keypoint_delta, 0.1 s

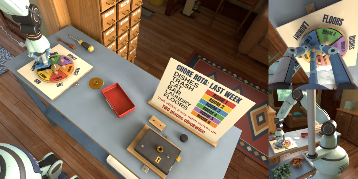R -383 665 594, -7 100 -1, 99 7 8, 8, tips 0 -13 146, 11 6 146, -9 5 146. Base. Camera 724, 7 83 56, 100 -8 0

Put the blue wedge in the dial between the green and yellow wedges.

R502503499505500503488499501t500509496i488493493m512493493
